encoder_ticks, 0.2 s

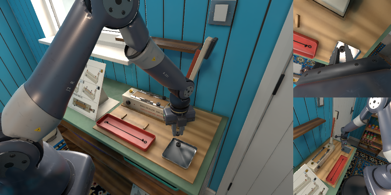R joints 59 53 86 0 41 -68, 304 -404 73, 0 0 -100, 16 -99 0, 19. Torso joints 584. Base. Camera -168 -311 600, 81 4 -59, 1 -100 -6
2717,2647,3028,2047,2514,1278,19,584,0,0,2048

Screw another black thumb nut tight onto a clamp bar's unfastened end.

2672,2633,3036,2048,2521,1010,16,584,0,0,2048
